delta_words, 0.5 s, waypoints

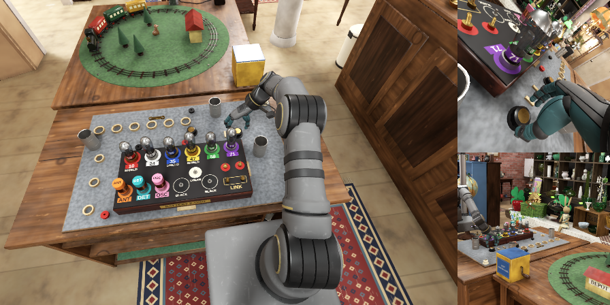R 36 670 566, 0 100 0, -99 0 -14, 50, tips 13 8 105, 18 70 106, 3 71 106. Base. Head -9 56. Camera 724, 0 83 56, 100 0 0

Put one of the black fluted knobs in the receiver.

R down 24 near 1 close 16t500507500i499492500m500489500 B500500500
